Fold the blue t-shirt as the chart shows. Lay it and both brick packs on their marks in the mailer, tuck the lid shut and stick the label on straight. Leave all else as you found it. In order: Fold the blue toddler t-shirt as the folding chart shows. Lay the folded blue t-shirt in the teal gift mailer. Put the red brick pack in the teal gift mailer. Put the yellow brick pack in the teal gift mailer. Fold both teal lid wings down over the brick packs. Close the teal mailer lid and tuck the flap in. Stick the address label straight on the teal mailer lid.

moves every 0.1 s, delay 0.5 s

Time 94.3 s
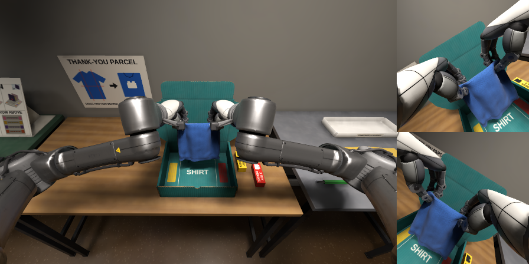C542 R513597363480594527482469593003t518545632i524564636m507565635r489560630e610589308 L486597363520594527483531407003t518455633i525436636m507435636r489441631e391591306 E500542

R500512507506500500500t501515494e501510493 L499512507506500500500t501485494
R501511508507500501500t501515494e502509493 L500511508507500500500t501485494e499509492
R501511510507500501500t501515494 L500511510507500500500t501485494
R500510511507500500500t501515494 L500510511507500499500t501485494
R500509512507500500500t501515494 L500509512507500499500t501485494
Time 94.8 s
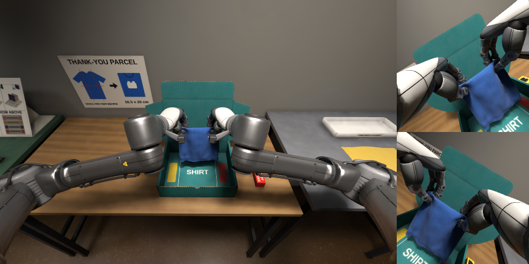C542 R513605366480591536483460590003t518545632i524564636m507565636r489560630e609597304 L486605366520591536482539410003t518454633i525436636m507435636r489441631e390598302 E500542

R500507513507500500500t501515494 L500507512507500500500t501485494
R501505512507500500500t501515494i499487495 L499505512507500500500t501485494
R501504510506500501500t501515494 L499504511506500499500t501485494
R500502508504500501500t501515494 L500502508504500499500t501485494
R501500505503500500500t501515494 L500501505t501485494
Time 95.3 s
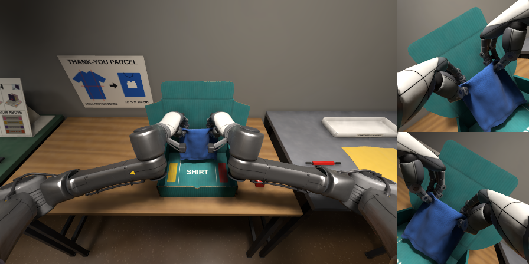C542 R513610373480586547483450585003t518546632i524565636m507565636r489560630e609602300 L486610373521586547482550415002t518454632i525436636m507435636r489441631e391604298 E500542

R501499502t501515494 L500500502501500500500t501485494
Rt501515494 Lt501485494
R500499499t501515494 Lt501485494
Rt501515494 Lt501485494
Rt501515494 Lt501485494
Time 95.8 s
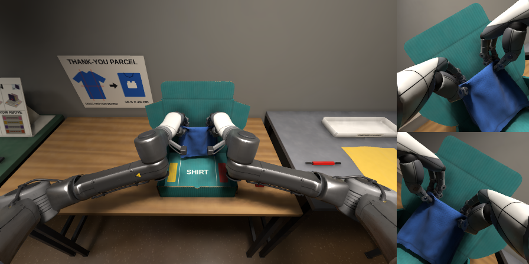C542 R513613379480581554482442580003t518545632i525564635m507565636r489560630e608605299 L486613379521582554482557420002t518454632i525436636m507435636r489441631e392607296 E500542

Rt501515494 Lt501485494
Rt501515494 Lt501485494
Rt501515494 Lt501485494
Rt501515494 Lt501485494
Rt501515494 Lt501485494
R500501499t501515494 L499501499t501485494
R500504499t501515494 L499504499t501485494
R499507498499500500500t501515494 L499507498t501485494e499501498
R499510497t501515494 L499509497t501485494
R499511496499500500500t501515494 L498510496499500500500t501485494
R500510495498500500500t501515494e500502498 L499511495498500500500t501485494
R500508493498500500500t501515494e502500499 L500509493498500500500t501485494
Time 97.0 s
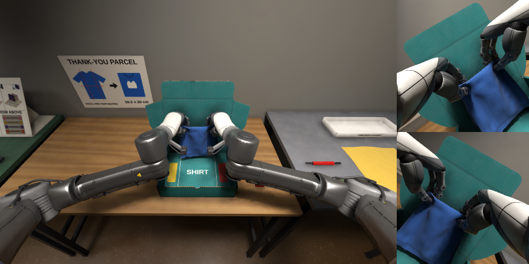C542 R513613379480581555483442580003t518545632i525564635m507565636r489560630e608606298 L486613379521582554482557420002t518454632i525436636m507435636r489441631e392608295 E500542

R501507491497500500500t501515494 L500508490497500500500t501485494
R501506488496500500500t501515494 L500506488496500500500t501485494
R500506485496500500500t501515494 L500505486496500500500t501485494
R500505484496500500500t501515494 L499505484495499500500t501485494
R500505484495500500500t501515494 L499505484495500500500t501485494
